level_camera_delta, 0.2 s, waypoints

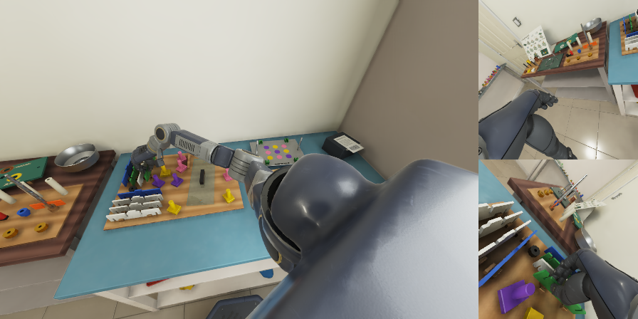R -392 543 499, -17 97 17, -97 -14 -21, 0, tips 15 39 124, 23 54 125, 6 53 125, -10 40 63, -21 39 57. L -495 319 -194, 0 100 0, 79 0 -62, 96, tips 15 12 123, 21 -106 124, 4 -106 125, -13 -107 122, -28 -104 102. Base. Head -52 44. Camera 602, 0 70 72, 100 0 0

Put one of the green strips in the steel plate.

R518427504501501500500t502516494i498492497m499492496r500500496l501500498 L500500500500500500500 B500500500
